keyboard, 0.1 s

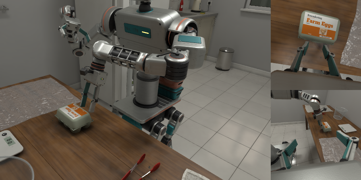R -318 314 1231, 42 41 -81, -78 -29 -55, 144. L -200 536 866, -24 94 -26, -73 0 68, 56. Camera 602, 2 45 89, 100 -5 0

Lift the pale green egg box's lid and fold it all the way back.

L> a1 f2
